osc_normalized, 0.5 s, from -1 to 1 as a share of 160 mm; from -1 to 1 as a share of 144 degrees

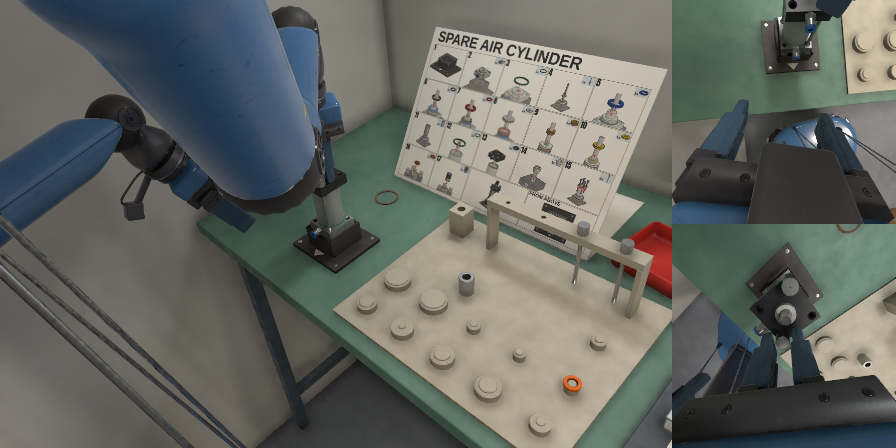R 471 123 974, 0 1 -100, 81 -59 0, 20. L 354 205 954, 46 -20 -86, -39 -92 0, 80. Base. Camera -8 -416 1431, 53 58 -61, 64 -75 -15

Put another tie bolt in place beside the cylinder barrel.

[0.171, -0.476, 0.035, 0.000, -0.001, 0.154, 0.38, 0.000, 0.000, 0.000, 0.000, 0.000, 0.000, -0.70, 0.000, 0.000, 0.000]
